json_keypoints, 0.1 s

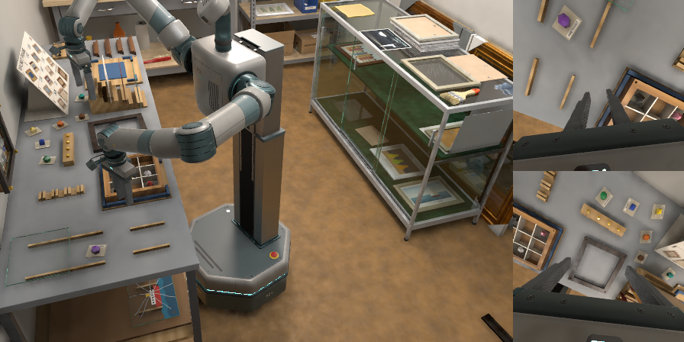R 482 -361 254, 0 0 -100, 0 -100 0, 128. L 579 137 82, -1 0 -100, 23 -97 0, 38. Base. Camera 976 1361 1190, -49 -61 -63, -79 61 2
{"right": {"points": [481.8, -361.8, 374.5, 481.5, -287.5, 254.6, 481.7, -435.5, 254.3]}, "left": {"points": [580.3, 137.4, 202.2, 585.7, 109.0, 82.2, 572.5, 165.2, 82.2]}, "base": [0.0, 0.0, 0.000]}

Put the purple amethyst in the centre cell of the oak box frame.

{"right": {"points": [482.2, -361.7, 374.1, 482.0, -287.5, 254.3, 482.1, -435.5, 254.0]}, "left": {"points": [633.5, 169.7, 201.3, 646.9, 143.9, 81.3, 620.6, 195.2, 81.2]}, "base": [0.0, 0.1, 0.000]}
